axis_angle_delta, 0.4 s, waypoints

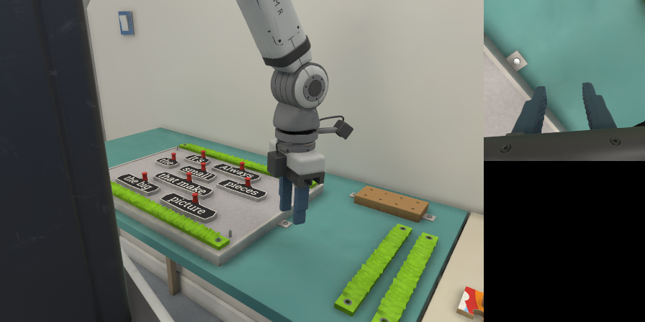R 7 -416 873, 1 0 -100, -97 26 -1, 39. Base. Camera -386 -16 1183, 75 -55 -36, -59 -81 0

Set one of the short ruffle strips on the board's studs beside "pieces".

position: -12.5 -7.9 -2.3; rotation: 0.00 0.02 1.00 27.7
base: 0.0 0.0 0.0
